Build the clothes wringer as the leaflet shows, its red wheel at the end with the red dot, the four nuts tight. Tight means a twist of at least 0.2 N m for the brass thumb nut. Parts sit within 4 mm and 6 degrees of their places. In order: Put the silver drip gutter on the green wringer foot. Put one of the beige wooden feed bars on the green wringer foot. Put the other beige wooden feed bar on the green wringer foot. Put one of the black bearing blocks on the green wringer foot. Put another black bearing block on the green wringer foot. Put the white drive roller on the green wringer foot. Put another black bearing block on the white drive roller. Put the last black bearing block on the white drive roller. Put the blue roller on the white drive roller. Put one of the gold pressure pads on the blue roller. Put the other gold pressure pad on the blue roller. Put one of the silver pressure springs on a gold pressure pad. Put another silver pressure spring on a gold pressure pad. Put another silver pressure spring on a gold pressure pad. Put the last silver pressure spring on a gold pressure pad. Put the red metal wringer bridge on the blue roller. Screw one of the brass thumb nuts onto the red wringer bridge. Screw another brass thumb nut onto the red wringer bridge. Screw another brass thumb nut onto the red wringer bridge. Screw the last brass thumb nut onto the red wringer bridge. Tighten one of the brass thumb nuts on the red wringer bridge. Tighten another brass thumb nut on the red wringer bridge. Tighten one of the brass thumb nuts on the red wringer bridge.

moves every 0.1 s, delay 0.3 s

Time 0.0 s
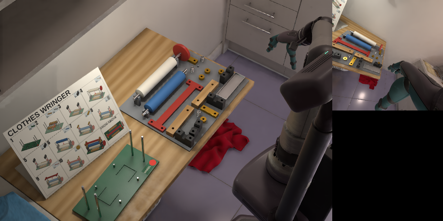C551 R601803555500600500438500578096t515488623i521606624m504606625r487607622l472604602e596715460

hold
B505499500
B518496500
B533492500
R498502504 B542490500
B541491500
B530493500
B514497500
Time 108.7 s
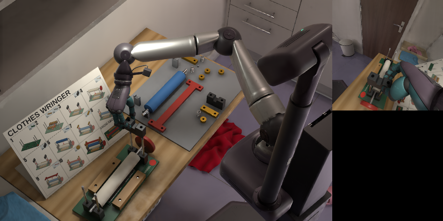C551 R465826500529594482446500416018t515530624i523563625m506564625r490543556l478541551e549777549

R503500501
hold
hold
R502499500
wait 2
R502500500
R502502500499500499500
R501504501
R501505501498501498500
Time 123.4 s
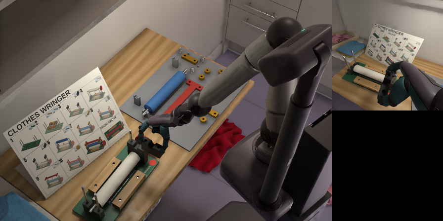C551 R485831479476590463416500554070t515504624i524589625m507590625r490543556l478542551e576717488

R463486470e478503482
R457485466e473506494
R452484462
R448484459
R447485459
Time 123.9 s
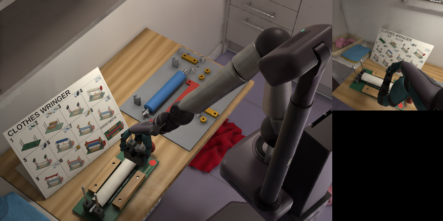C551 R469825466476590463416500554070t515504624i524589625m506589625r490543556l478542551e567717479

R448488460
R451492463500499500500
R458500468e460520494
R466507474e465519491
R478513483
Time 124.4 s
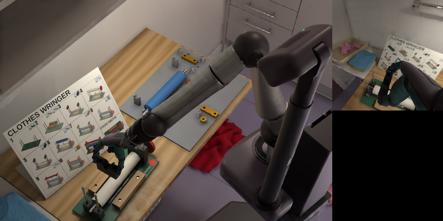C551 R448820451476590463416500554070t515504624i523589625m506589625r490543556l478542551e552722481

R487515490
R495513495
R499509498
R501506499
hold
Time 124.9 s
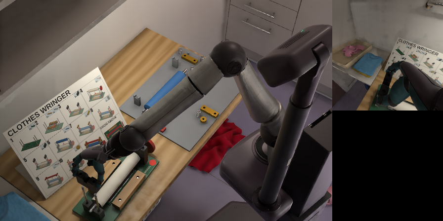C551 R435823441477590463415500553070t515504624i524589625m506589625r490543556l478542551e539729479

hold
R501500500
hold
hold
hold
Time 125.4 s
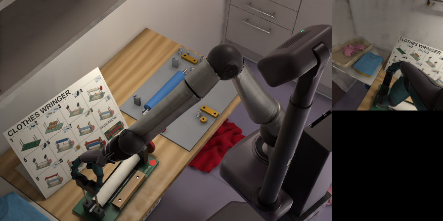C551 R434826441477590463415500553070t515504624i523589625m506589625r490543556l478542551e537730478

hold
R502499500
hold
hold
hold
hold
R502499500
R503499501
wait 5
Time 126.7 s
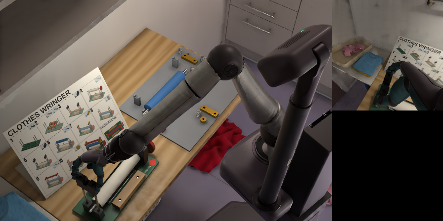C551 R434826441477590463415500553070t515504624i523589625m506589625r490543556l478542551e537730478

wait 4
R501500499
R501502499
R501504499
R500505500
R500506500
R500506500501500500500
R501506500t500526498m501488499
R501506500
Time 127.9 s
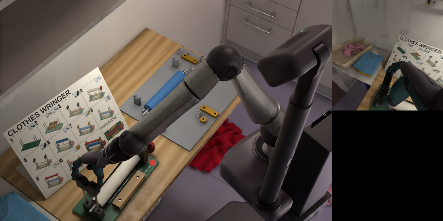C551 R434827441477590463415500553070t515504624i523589625m506589625r490543556l478542551e537730477

R502506500
R502506500
R501506500
R501506500t502527498i499485500m499487498
R501506500
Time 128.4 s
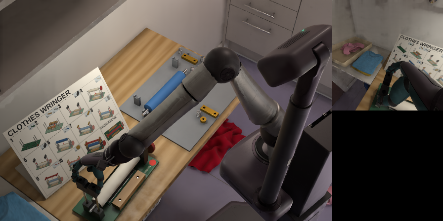C551 R434830441477590464415500553070t514504624i524589625m507590625r490543556l478542551e535731476

R501506500
R502507500t503529497m500486498
R502507500t503530497i499485499
R502506500i499484499
Rt501529497
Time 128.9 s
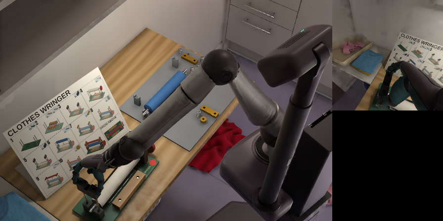C551 R434833441477590464415500553070t514504624i524589626m507589625r490543556l478542551e534732475

R501499500t500528498i498485500m499487499
hold
R501498500
hold
hold
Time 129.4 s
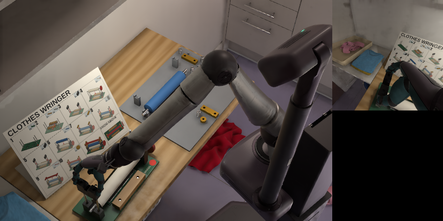C551 R434834441477590464415500553070t515504624i524589625m507589625r490543556l478542551e533733475

hold
Rt503532497i499484500m500486498
R502498500t503532496i499484499
Rt503533496i499483499m500485497
R502498501499501501500t502534496
R501499501t502533496
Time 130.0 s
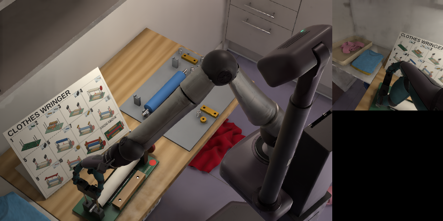C551 R434834441477590464415500553070t514504625i523589626m506589625r490543556l478542551e533733475

R501500501t502531496i499484499m499486498
R500501501
Rt502529497i499486499m500487498
R500501500t502526498i499487500m500489499
R501501499t501522499i499490500m500492499
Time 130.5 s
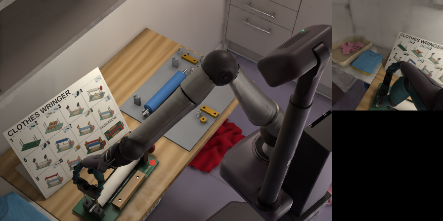C551 R434833441476590463416500554070t515504624i524588626m506589625r490543556l478542551e534732475

Rt501518500i500492501m500494500
Rt500516500i500493500m500495500
R502501500t500515500
Rt501522499i499490500m499491499
R503501500t501526499i499488500m499490499
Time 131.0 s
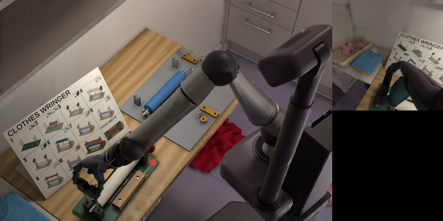C551 R434834441476590463416499554071t515503624i524589625m507589625r490543556l478542551e534733475

Rt501525499
R502501500t501524499
hold
R501501501
hold
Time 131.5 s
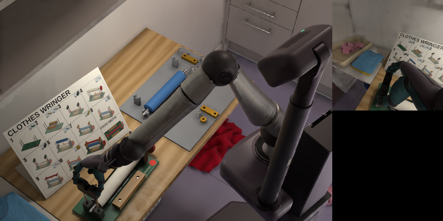C551 R434834441476590463416499554070t515503624i524589625m506589625r490543556l478542551e534732474

R501502500
R501502500
R501501499
hold
hold
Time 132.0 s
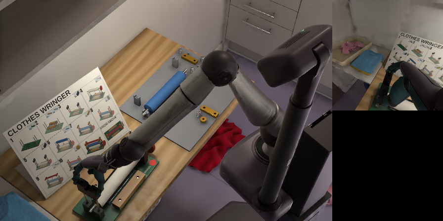C551 R434834441476590463416500554070t515503624i524589625m506589625r490543556l478542551e533733474

hold
R502510500
R502522500
R501536500
R501544500
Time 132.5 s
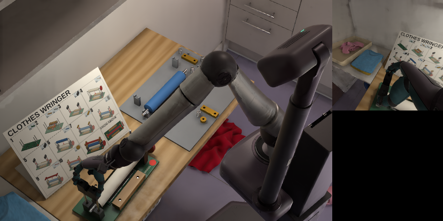C551 R434835441476590463416500554070t515503624i524589625m506589625r490543556l478542551e533733474

R501546500
R501543501
R501534501
R501525500
R501515500
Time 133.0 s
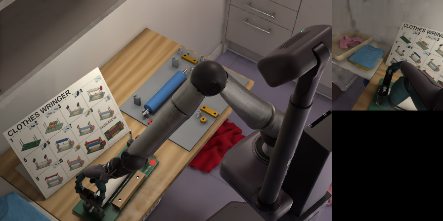C551 R434850441476590463416500554070t515503624i524589625m506589625r490543556l478542551e526739471

hold
hold
Rt500523499m501490499
hold
hold
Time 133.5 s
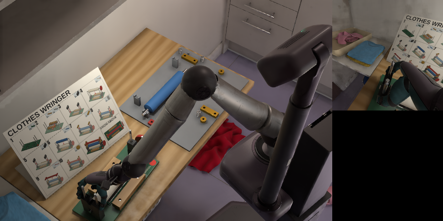C551 R433859441476590463416500554070t515503624i524589625m506589625r490543556l478542551e520745472

Rt500512500i499494500m500495500
Rt500501500i499500500m499500500
Rt500498500i500502500m499502500
Rt500496500i500504500m500504500
Ri500504500m500504500
Rt500498500
Rr500498504l501498502
Rt500501500r500499504l501497503
R502493500r500498507l500499504
